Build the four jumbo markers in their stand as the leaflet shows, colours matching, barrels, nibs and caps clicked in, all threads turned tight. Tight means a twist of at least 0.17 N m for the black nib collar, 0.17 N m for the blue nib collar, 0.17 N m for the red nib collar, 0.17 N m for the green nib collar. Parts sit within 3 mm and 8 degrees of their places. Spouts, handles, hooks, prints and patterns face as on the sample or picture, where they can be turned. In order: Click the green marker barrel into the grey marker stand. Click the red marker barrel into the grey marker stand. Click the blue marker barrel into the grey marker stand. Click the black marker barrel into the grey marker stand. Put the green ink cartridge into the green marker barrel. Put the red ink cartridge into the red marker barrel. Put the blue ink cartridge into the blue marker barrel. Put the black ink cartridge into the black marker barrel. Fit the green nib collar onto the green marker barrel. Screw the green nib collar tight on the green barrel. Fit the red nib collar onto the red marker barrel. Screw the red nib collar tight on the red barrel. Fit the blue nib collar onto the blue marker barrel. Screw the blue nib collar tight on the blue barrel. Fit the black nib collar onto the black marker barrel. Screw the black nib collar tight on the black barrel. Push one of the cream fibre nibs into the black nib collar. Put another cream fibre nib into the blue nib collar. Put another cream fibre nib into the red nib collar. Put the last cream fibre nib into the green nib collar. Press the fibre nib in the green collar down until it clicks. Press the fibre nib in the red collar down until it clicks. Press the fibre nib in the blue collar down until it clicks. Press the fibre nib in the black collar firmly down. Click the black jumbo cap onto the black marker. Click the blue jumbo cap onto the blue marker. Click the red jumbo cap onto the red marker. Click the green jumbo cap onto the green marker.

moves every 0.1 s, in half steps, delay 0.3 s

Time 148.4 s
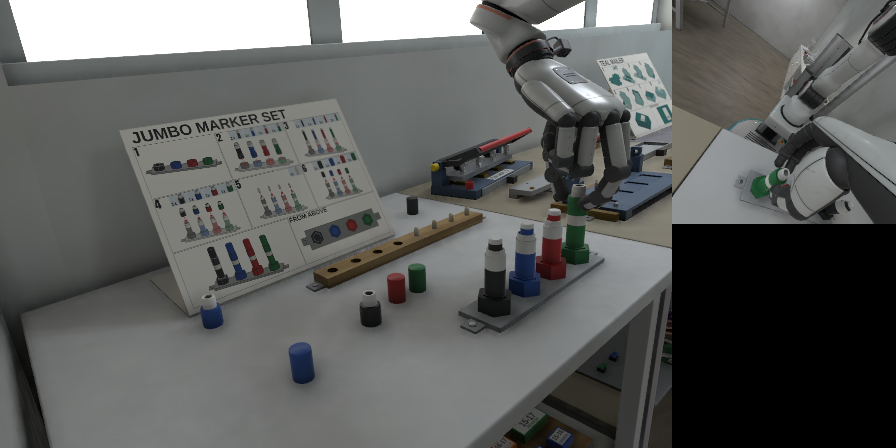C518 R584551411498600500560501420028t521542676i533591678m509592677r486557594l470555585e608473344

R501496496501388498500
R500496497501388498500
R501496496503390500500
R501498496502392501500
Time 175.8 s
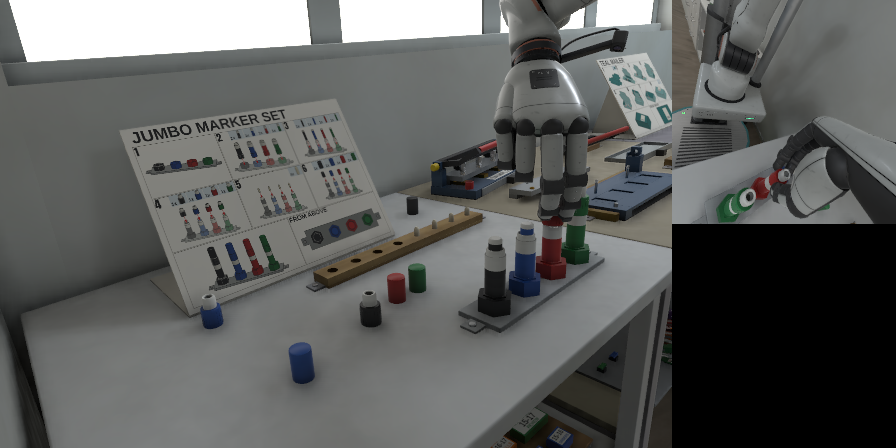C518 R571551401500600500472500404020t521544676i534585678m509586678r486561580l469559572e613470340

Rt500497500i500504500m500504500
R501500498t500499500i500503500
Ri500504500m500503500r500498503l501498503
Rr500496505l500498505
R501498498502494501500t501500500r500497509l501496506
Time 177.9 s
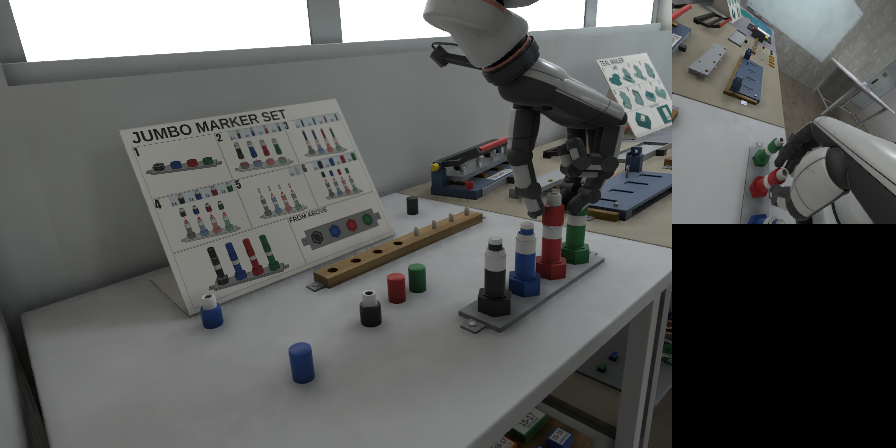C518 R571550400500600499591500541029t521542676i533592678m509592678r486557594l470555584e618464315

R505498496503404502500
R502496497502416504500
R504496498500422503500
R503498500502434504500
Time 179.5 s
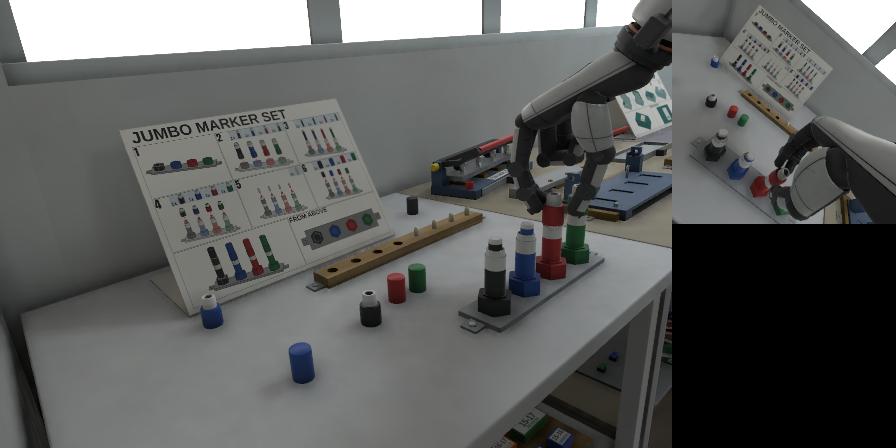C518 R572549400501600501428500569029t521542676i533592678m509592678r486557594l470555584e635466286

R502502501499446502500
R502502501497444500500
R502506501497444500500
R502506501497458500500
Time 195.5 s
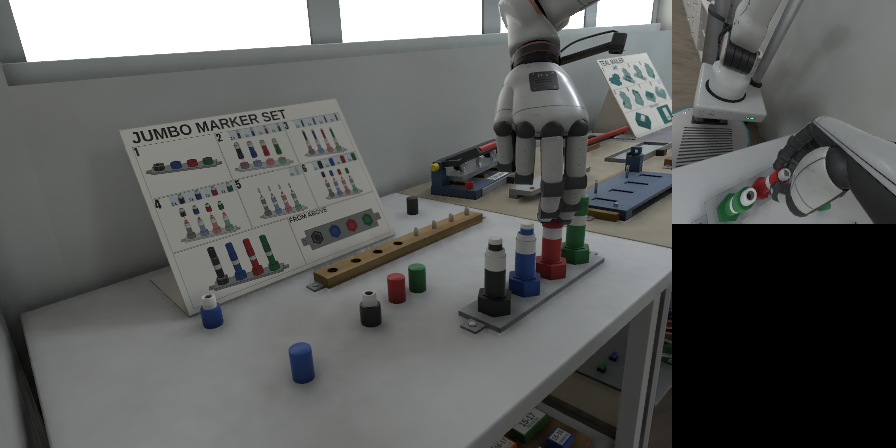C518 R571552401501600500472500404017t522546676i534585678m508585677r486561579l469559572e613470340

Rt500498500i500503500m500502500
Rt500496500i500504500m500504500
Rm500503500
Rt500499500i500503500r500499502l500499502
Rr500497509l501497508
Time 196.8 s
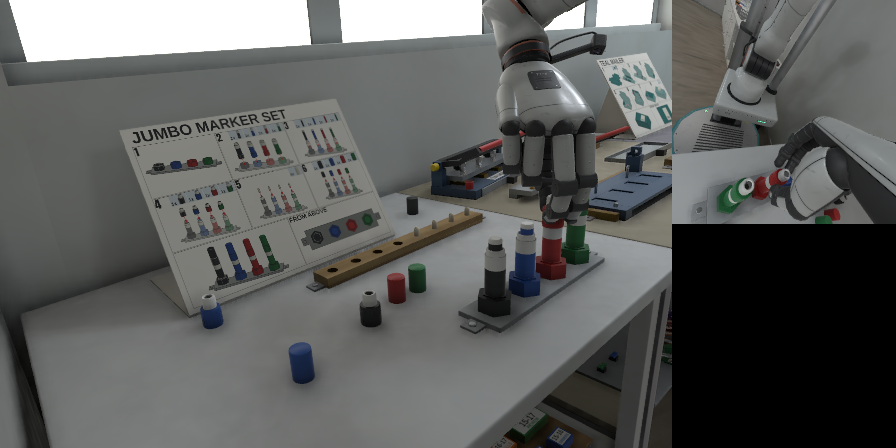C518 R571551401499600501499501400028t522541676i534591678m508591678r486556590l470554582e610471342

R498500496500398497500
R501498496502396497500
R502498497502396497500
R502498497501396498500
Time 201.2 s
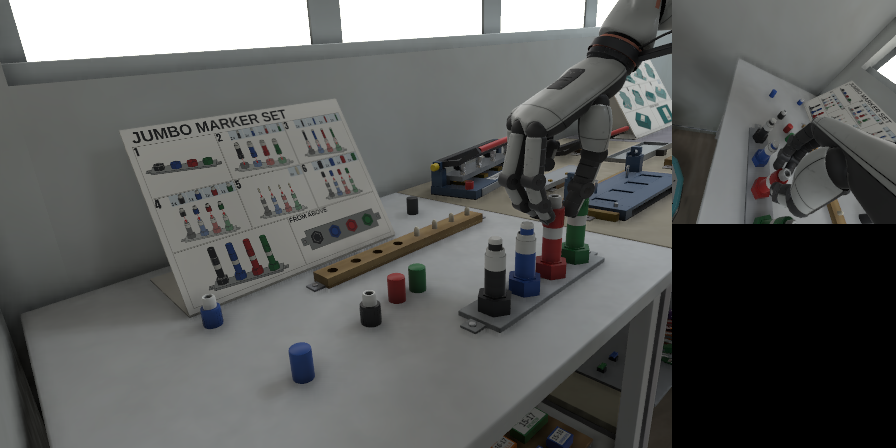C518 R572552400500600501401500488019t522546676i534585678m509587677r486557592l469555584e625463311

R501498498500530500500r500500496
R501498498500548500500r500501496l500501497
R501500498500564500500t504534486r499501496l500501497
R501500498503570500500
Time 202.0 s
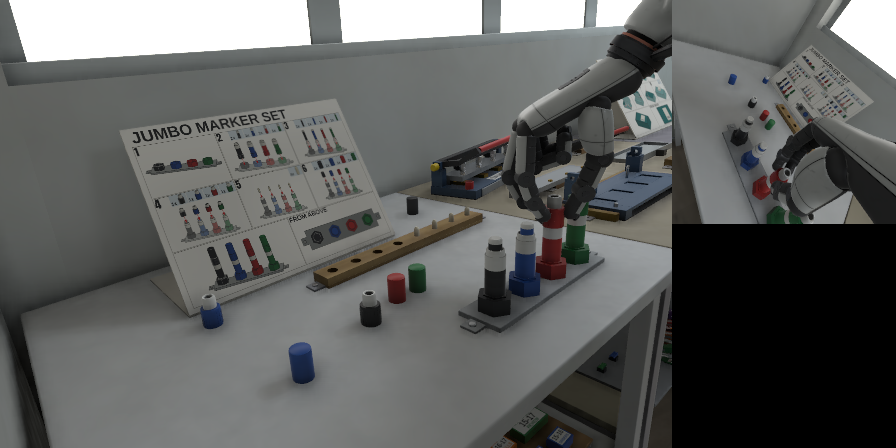C518 R572552400500600500409500540016t521548676i535583678m509587677r486558582l469558575e629464297

R501500498503546500500
R501502498503542500500t505534487r500502499
R500502497501540498500
R500502497500542497500
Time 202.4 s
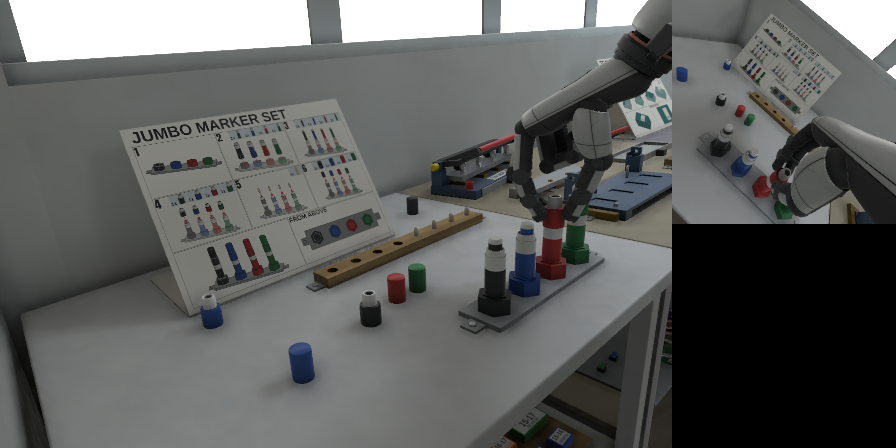C518 R571552400500600500433500574016t521548676i535583678m509587677r486560580l469559572e635466285

R501502498500542497500
R501502498501542498500
R501502498501544498500
R501502498500546497500
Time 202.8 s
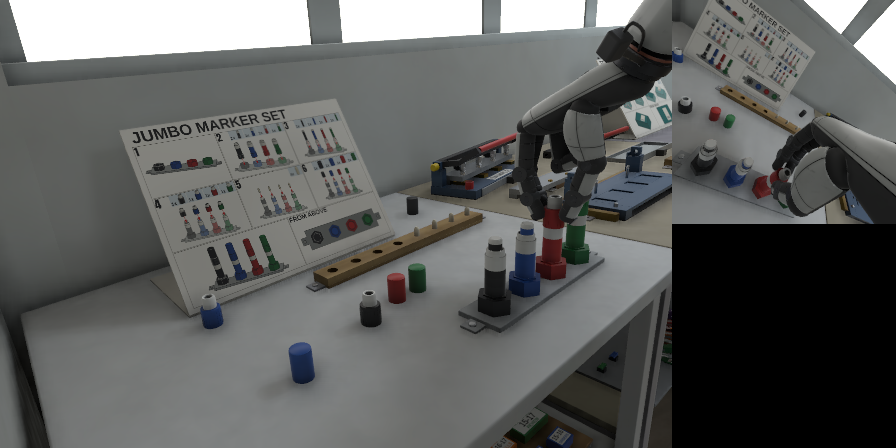C518 R571552400500600500456500590016t521548676i535583678m509587677r486561579l469559572e639467283

R500502500498546499500
R500502500498550499500t506534486i495482493
R500502500500564497500
R498502499498578496500
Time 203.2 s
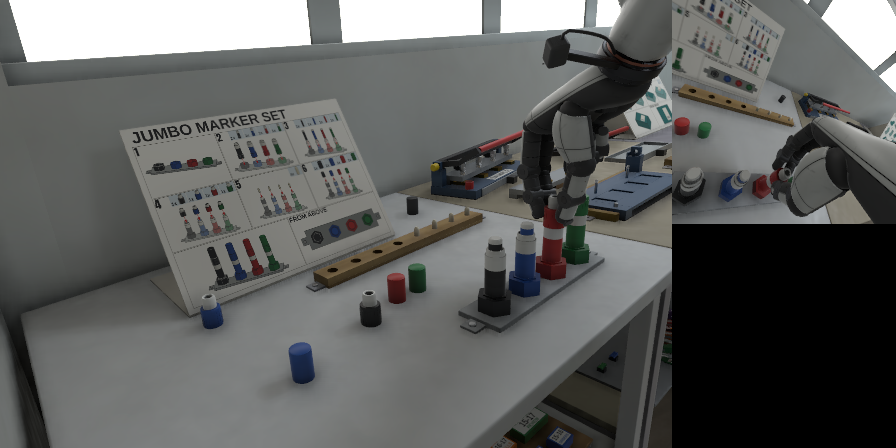C518 R571552400499600501493499600016t521548676i535583678m509587677r486561579l469559572e642467288

R497502500497588498500
R499502502497598498500
R499502502497604498500
R499502502497604498500
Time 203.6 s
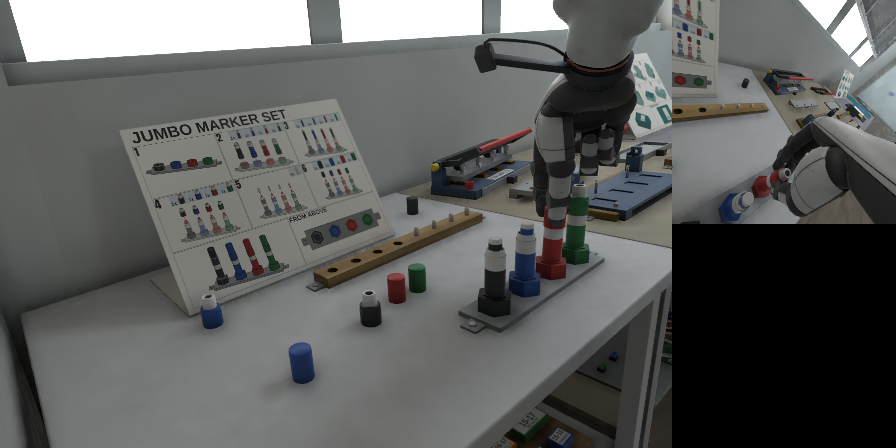C518 R571552400499600501540500592016t522548676i534584678m509587677r486561579l469559572e638464296

R500502500497604498500
R500502500497604498500
R500502500496604499500
R502502501497606500500t510534487m498482492
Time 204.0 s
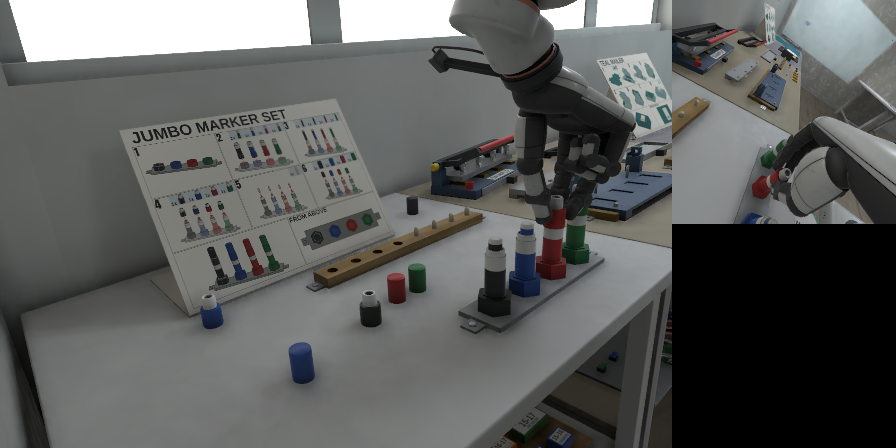C518 R571552400499600502596500527016t520548676i534583678m509587677r486561579l469559572e615464318

R500502500497594500500
R500502500496574502500t514533487i496485494m499480491
R500502497496546502500
Rt519533487
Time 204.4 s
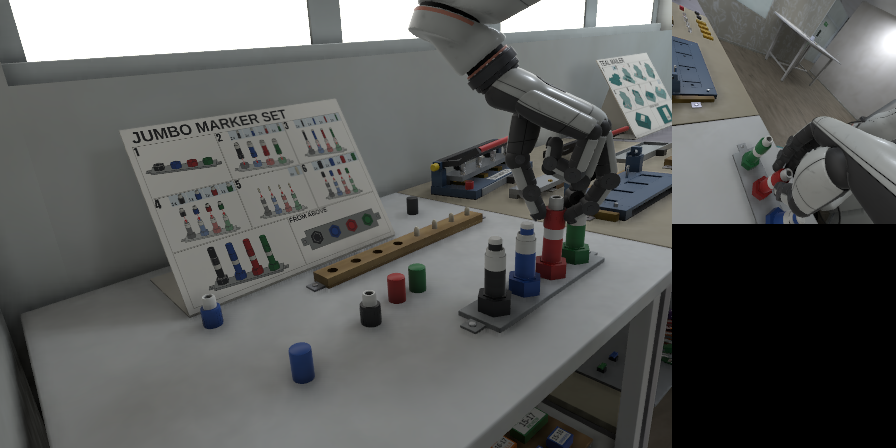C518 R571552401501600502592500460014t516549675i534581677m508588678r486561579l469559572e606468330

R498500496499506502500
Rt521534487
Rt518532488i497487495m498480491
Rt510516496i499494498m499490497
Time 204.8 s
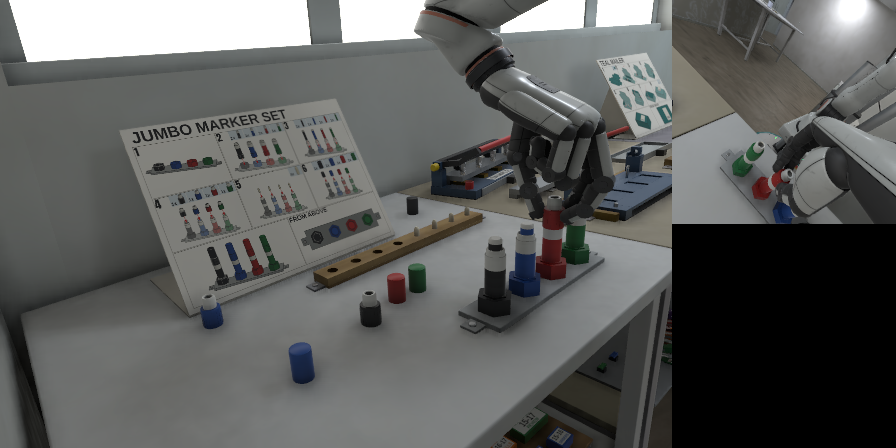C518 R571552401501600501578500437014t512549675i533580677m510589678r486561579l469559572e604471337

R501500498t499500500i500501500m501500500
Rt500499500m500501500
R501502498t501499500i499502500m500501500
R501502498499502502500t502499500i500502500m500501500
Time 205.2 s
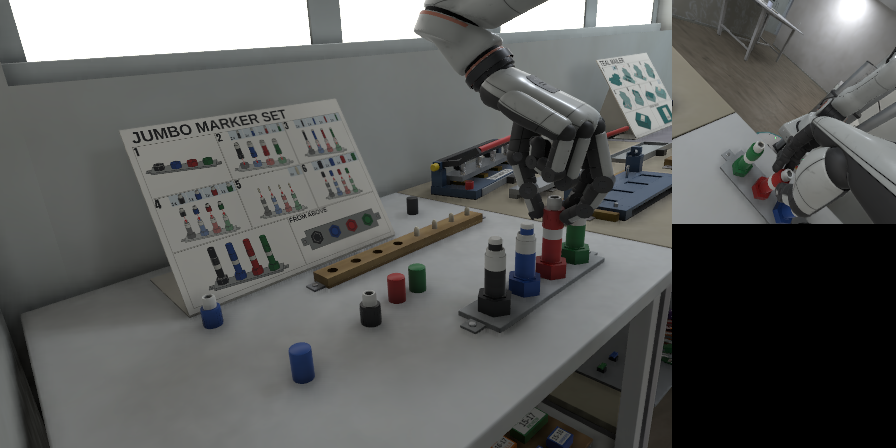C518 R571552401501600501578500437016t511548675i534580677m510589678r486561579l469559572e604471337

Rt502497500i500504500m500503500
Rt506493501i500511501m500506500r500500504l500499502
Rt507494501i500513501m499505500r500499506l501497508
Rt506498501i500506501m499499500r500497510l501498505
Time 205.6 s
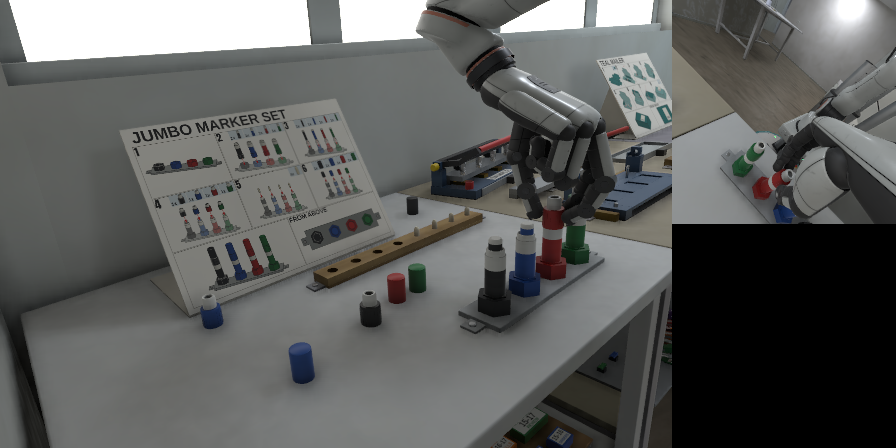C518 R571552401500600500577500436021t512545675i534583677m510592678r486561579l469559572e604471338

R501494498500494500500t504495501i500505501m499503500r500498506l500499503
R501490498500486500500t502495500i500504500m500503500l501498504
R501482498500470500500m500503500r500500503
R501472498500452500500t501498500l501499503
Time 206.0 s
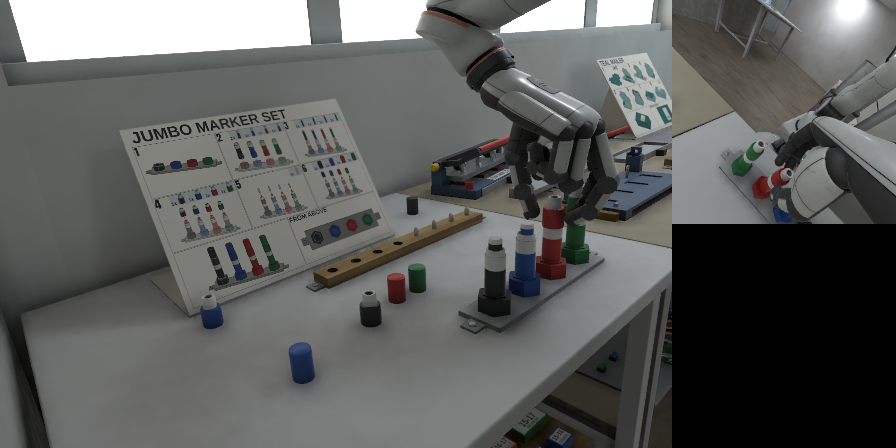C518 R571552401500600500578500438034t520539677i534594678m509595678r486558589l469556578e604471337

R500460497498436499500r500500503l500500502
R498454496500424497500r500499502l500501502
R475460494501424496500
R443472489502430497500
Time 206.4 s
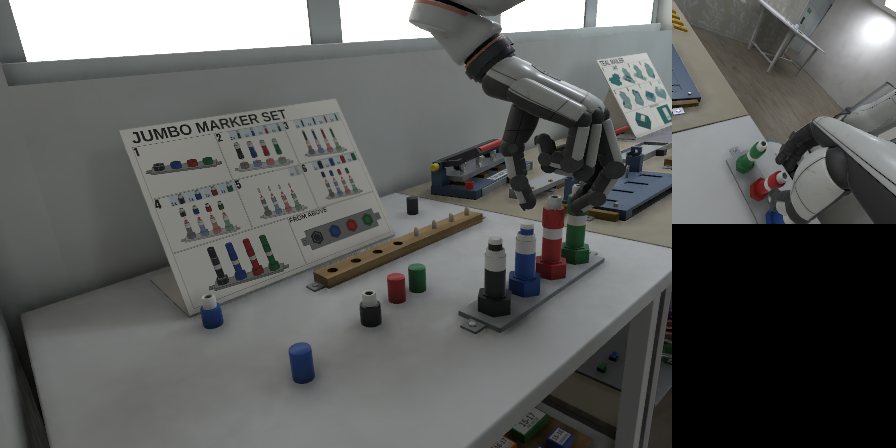C518 R571546401501600499595499468042t521535677i534598678m509598678r486558592l470554583e605468331

R421488488502434497500
R416498489501434498500
R416504489501434498500
R417506487502436501500
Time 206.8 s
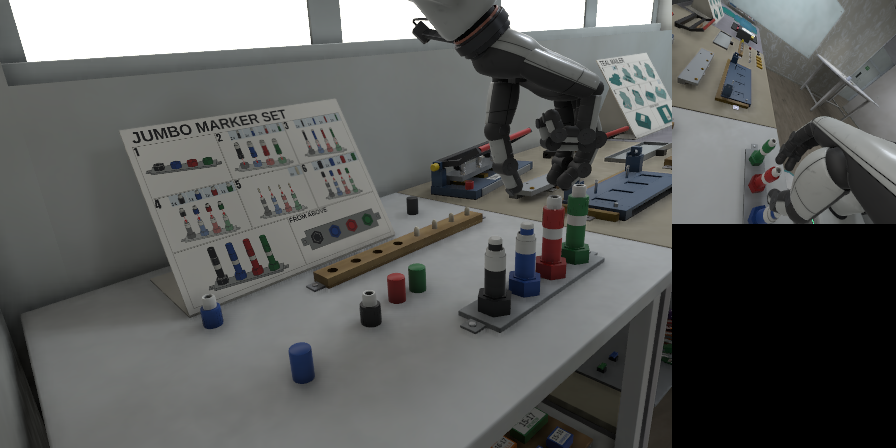C518 R560540399504600501597496523042t521535677i534598678m509598678r486557594l470555584e607466323

R417508487502434501500
R417510487503434502500
R417510487503434502500
R420510487502434504500
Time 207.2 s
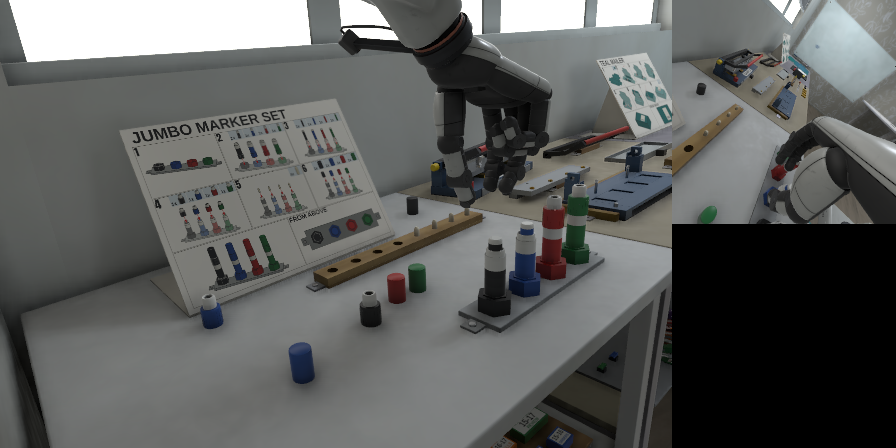C518 R541542397506600503574494567042t521535677i534598678m509598678r486557594l470555584e606466319

R421510488502436504500
R420510490502434504500
R420510490502434504500
R418508489501434506500
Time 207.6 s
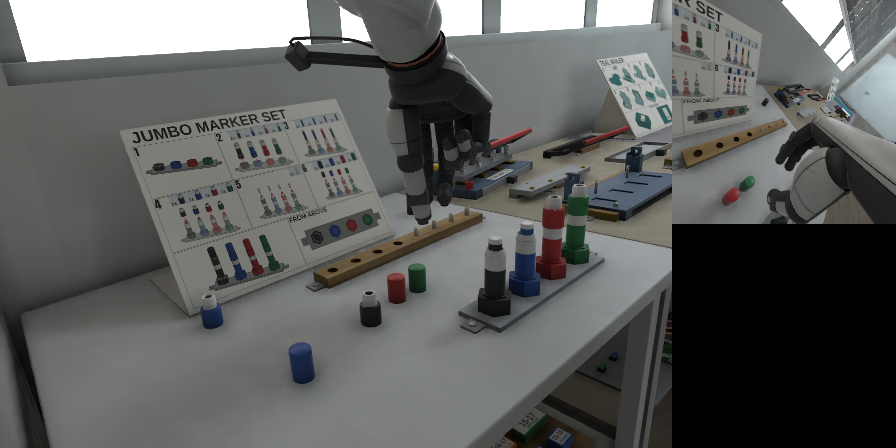C518 R523544395504600507532492594042t521535677i534598678m509598678r486557594l470555584e607465316

R420508490502434507500
R423510492502436507500
R422510491501434506500
R419510491501434506500
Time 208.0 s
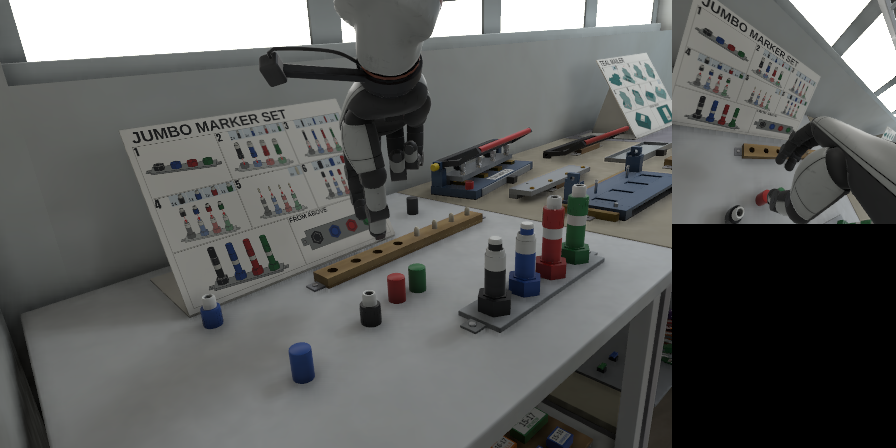C518 R504547393501600509482491598042t521535677i534598678m509598678r486557594l470555584e608465316

R425508493500440507500
R435508496500446507500
R440504497500450507500
R444506498500454507500
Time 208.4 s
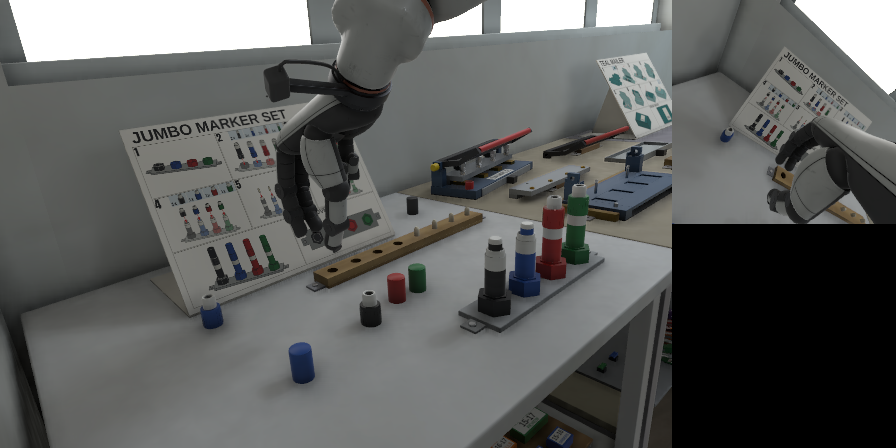C518 R488549391497600509442491581042t521535677i534598678m509598678r486557594l470555584e605466318

R448506499500458507500
R450506500498458506500
R448506499498458506500
R447508497498458506500
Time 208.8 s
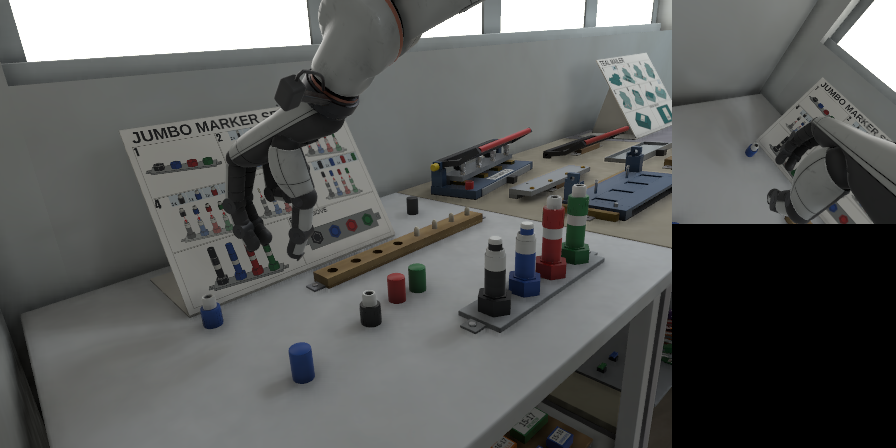C518 R474551390493599508416490553042t521535677i534598678m509598678r486557594l470555584e599468322

R447510497498456506500
R444512498498456506500
R444514498496456505500
R461514498496466505500
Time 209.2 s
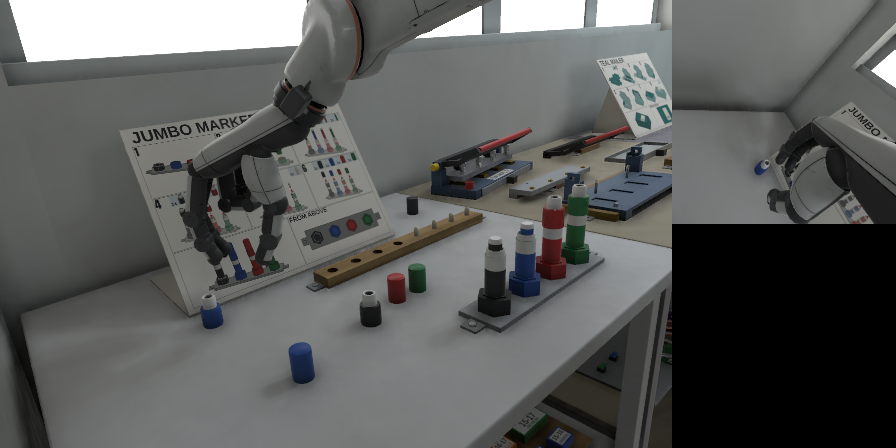C518 R461553389489599505402488518042t521535677i534598678m509598678r486557594l470555584e588475332

R478512499496478505500
R493504500496490505500
hold
hold
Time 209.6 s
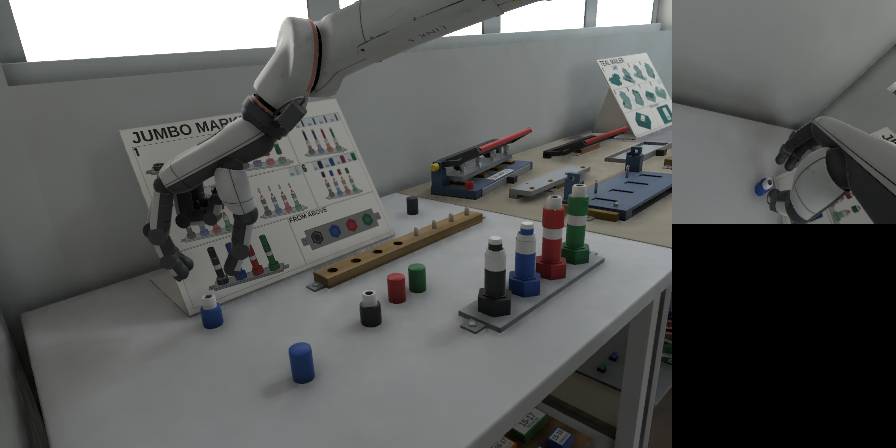C518 R451557388487599501401487492042t521535677i534598678m509598678r486557594l470555584e578484340

hold
hold
hold
hold
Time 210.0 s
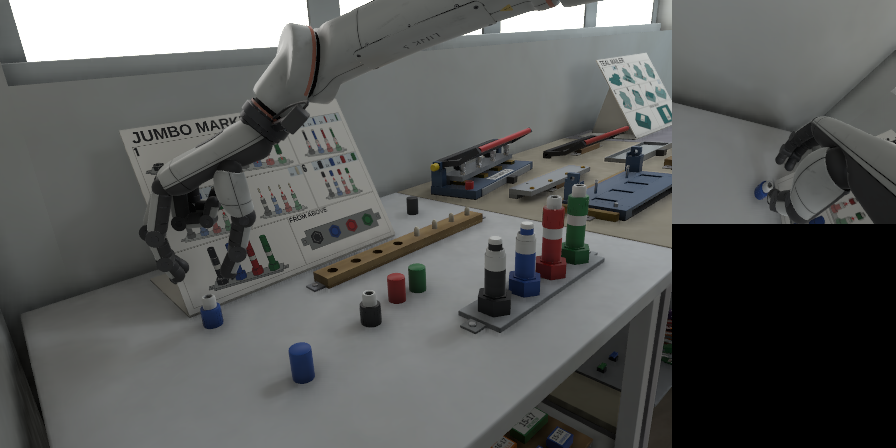C518 R451557388486599499401486492042t521535677i534598678m509598678r486557594l470555584e578484340

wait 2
R503508500
R504522501
R503540500
R503546500
R503540500
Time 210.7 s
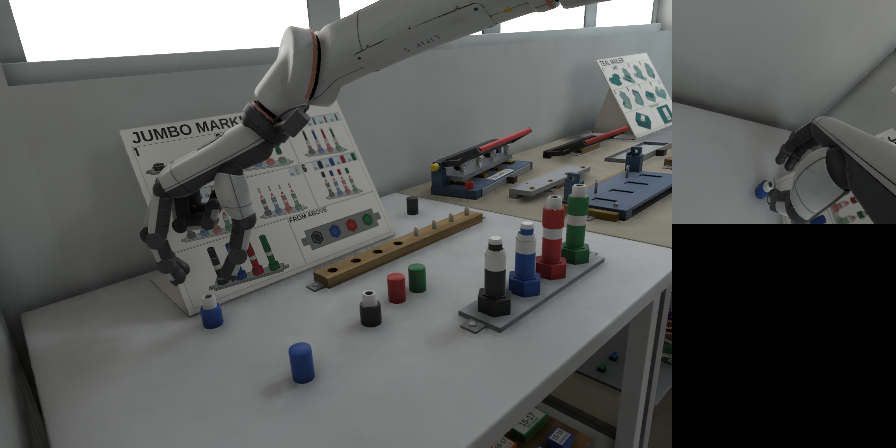C518 R451559388486599499401486492042t521535677i534598678m509598678r486557594l470555584e578485340

R503526500
R504510498
R504502498
hold
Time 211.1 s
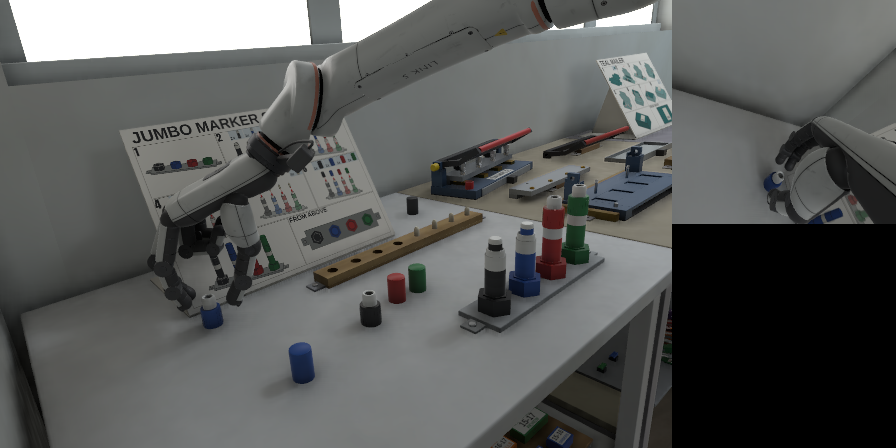C518 R451568389486599499401486492042t521535677i534598678m509598678r486557594l470555584e576486341

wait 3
Rt500505500i500496500m500494500
hold
Rt500505500i500495500m500494500
Rt500505500i500495500m500494500
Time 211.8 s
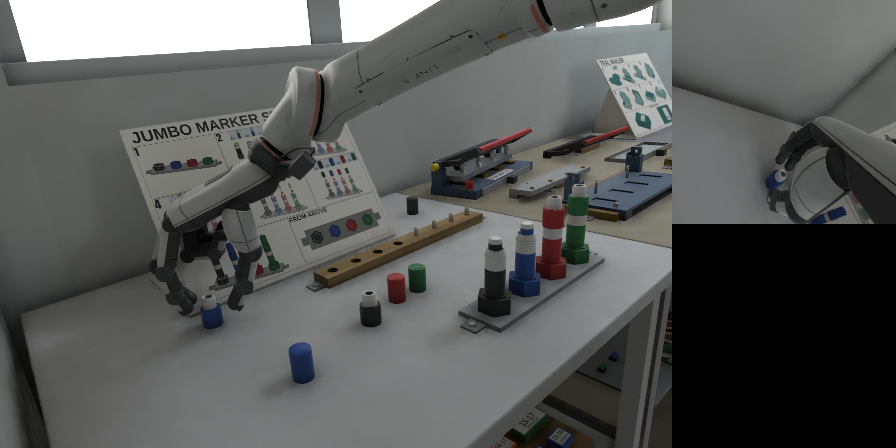C518 R451569388486599499401486492040t521536677i534597678m509597678r486557594l470555584e576486341

Rt500504500i500495500m500494500
Rt500504500i500495500m500494500
Rt500504500i500495500m500494500
Rt500505500i500495500m500494500
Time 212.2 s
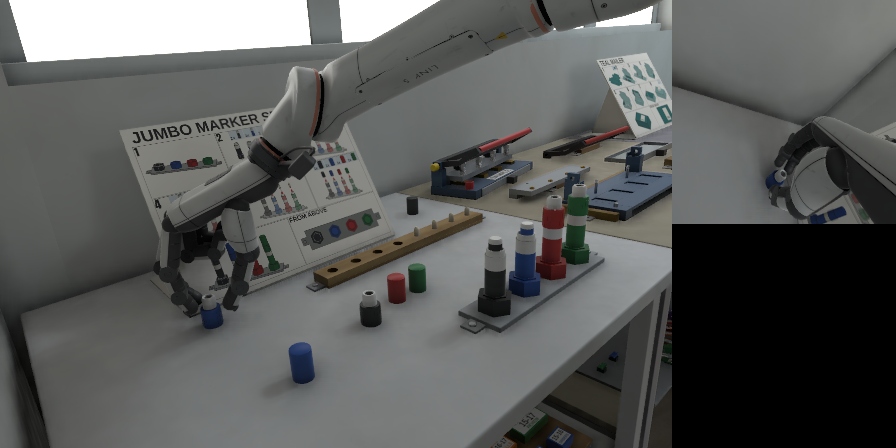C518 R451569388486599499401486492025t522543677i534590678m509588678r486557594l470555584e576486341

Rt500505500i500495500m500494500
Rt499500500i500495500m500499499
Ri500495500
Rt500506498i499499499m500496498
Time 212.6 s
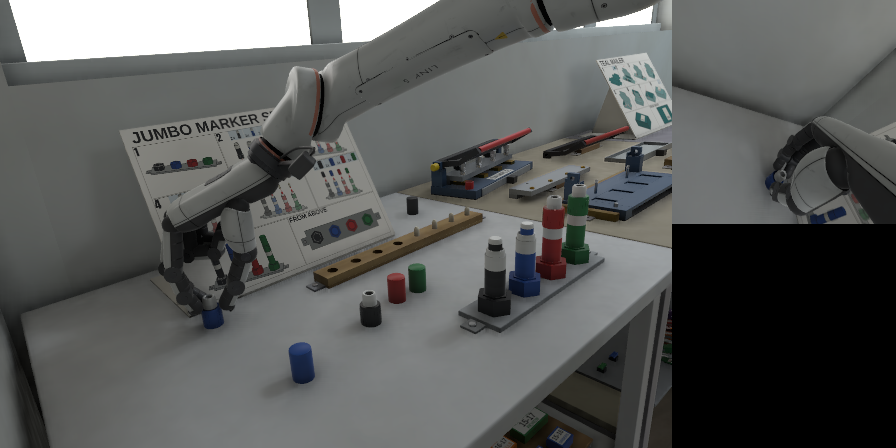C518 R451569388486599499401486492016t522546677i534585678m509582679r486557594l470555584e576486341

Rt501511498i499499499m500494499r500500498l501501498
Rr500500496l501501497
Rt501509498i500497499m500494498r500500496l501500496
Rt501507498r499500496l500500497
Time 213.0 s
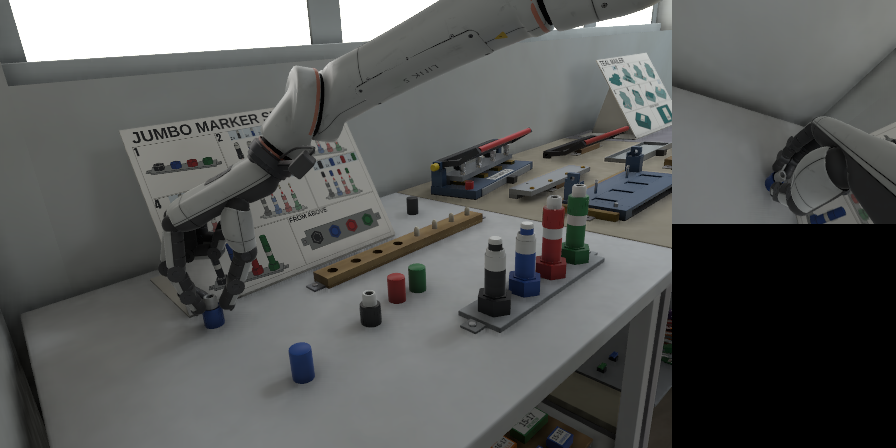C518 R451569388486599499401486492013t521547677i533582678m509581678r486557593l470556584e576486341

R501500498r499501497l500501498
Rm499494497
hold
R503494500
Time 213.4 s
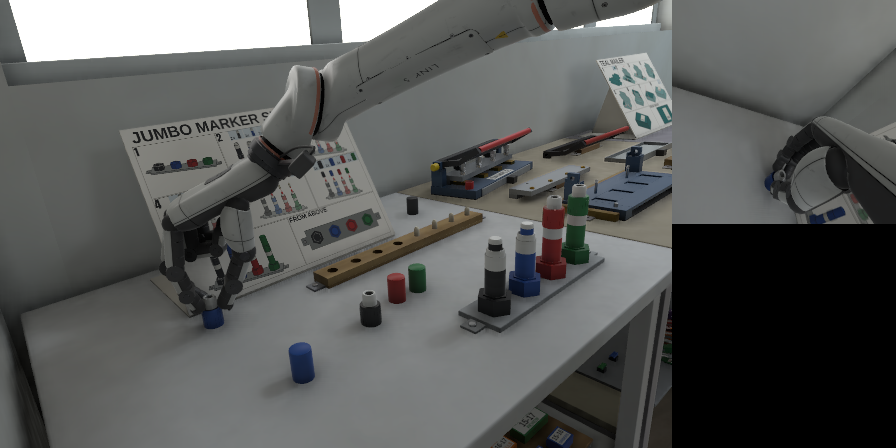C518 R451569388486599499401486492012t522548677i534582678m509581679r486558588l470556579e576486341

R503486500
R506468499500498500500
R511450498500496500500
R530436500500496500500
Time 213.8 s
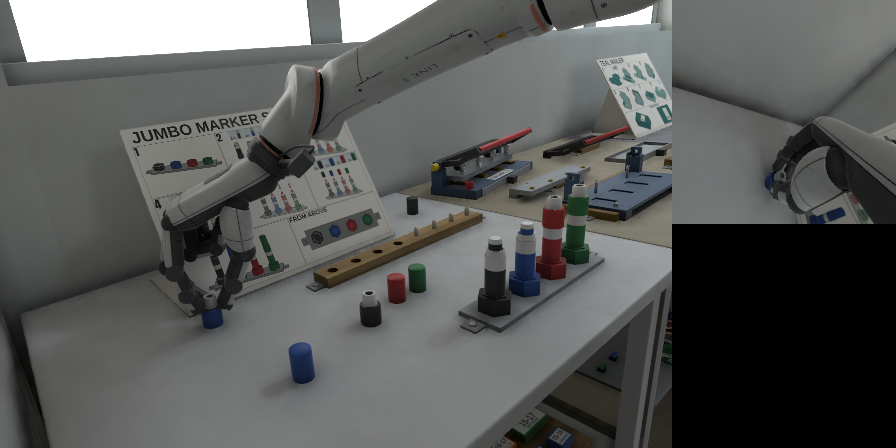C518 R451568388486599499401486492012t522548677i534582678m509581679r486558587l470557579e577486341

R557432501500494500500
R583434503500490500500
R600446503498486499500
R610458503498484499500
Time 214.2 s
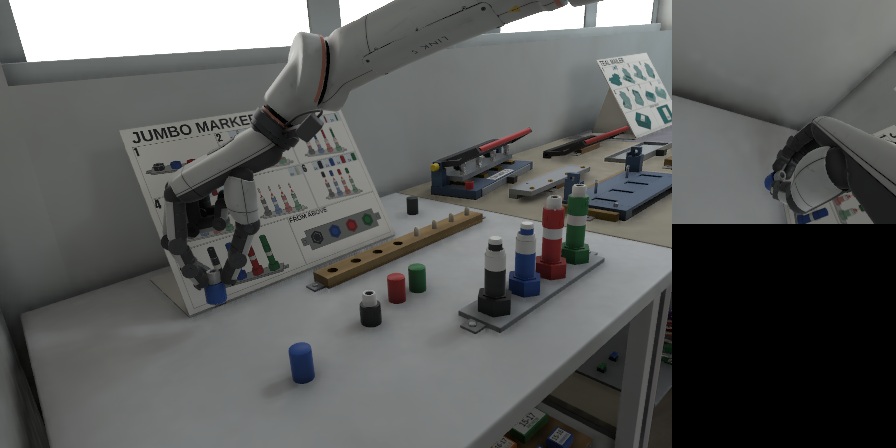C518 R457556389486599499402486488012t522548677i534582678m509581679r486558587l470557579e582481339

R616468502498484499500
R614474501498484496500
R616478502498484496500
R616478502498482496500
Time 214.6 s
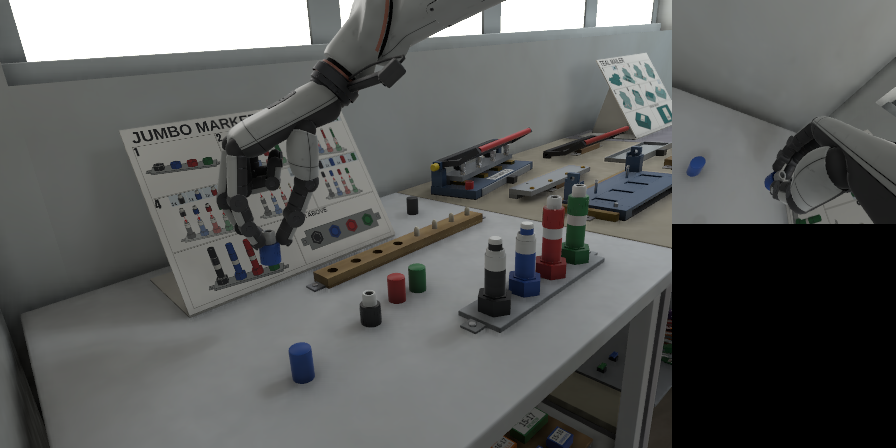C518 R480546389485599498404485478012t522548677i534582678m509581679r486558587l470557579e597472334

R619478502498482496500
R618478504498482496500
R616478502498482496500
R619478502498482496500
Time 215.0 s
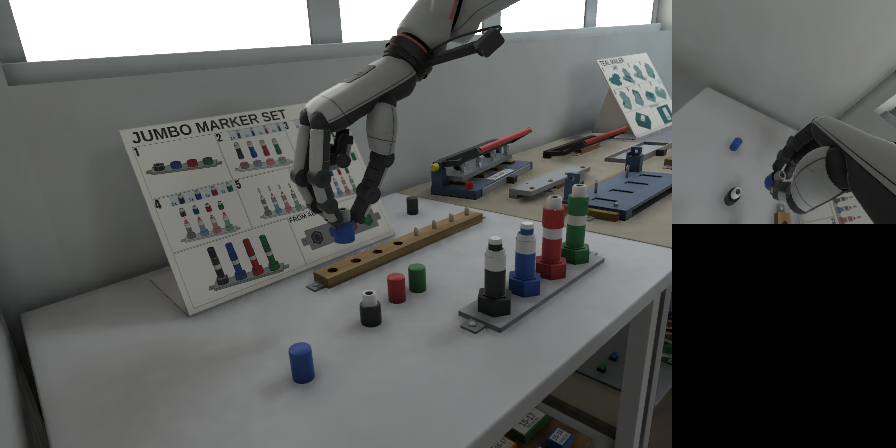C518 R506541390485599497407485466012t522548677i534582678m509581679r486558587l470557579e609467329

R618478504498484496500
R615482504496486495500
R609484502496488495500
R596488502498490496500
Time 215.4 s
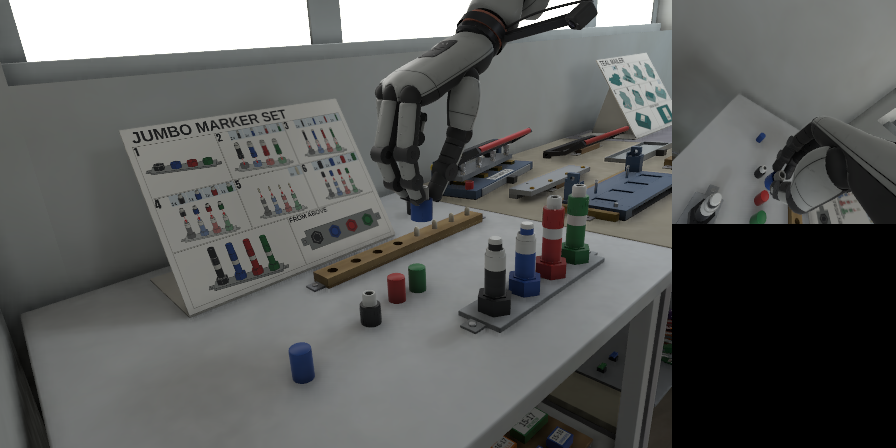C518 R531537390485599496412485455012t522548677i534582678m509581679r486558587l470557579e617465324

R579494502498492496500
R557500501496494495500t500507498i499499500m500493497
R537504501
R520506500
